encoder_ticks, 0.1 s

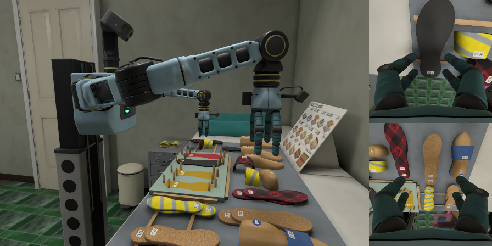R joints 98 44 -81 55 -94 105 -74, 579 -380 223, 0 0 -100, -9 -100 0, 95, tips 19 -55 131, 19 56 132, -19 56 132, -19 -56 132. L joints 91 81 -97 106 -92 84 -69, 430 401 74, 0 0 -100, -7 -100 0, 51, tips 18 34 131, 19 -34 131, -19 -34 131, -19 34 131. Torso joints 643. Base. Camera 439 -933 366, -9 98 -17, 100 9 0
3164,2553,1129,2676,982,3245,1208,95,19,-55,131,19,56,132,-19,56,132,-19,-56,132,3079,2967,945,3250,1003,3002,1263,51,18,34,131,19,-34,131,-19,-34,131,-19,34,131,643,0,0,2048

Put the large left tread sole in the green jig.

3141,2561,1127,2690,981,3221,1213,79,19,-45,131,19,46,131,-19,46,131,-19,-46,131,3040,2959,926,3239,985,2943,1263,52,18,34,131,19,-34,131,-19,-34,131,-19,33,131,643,0,0,2048
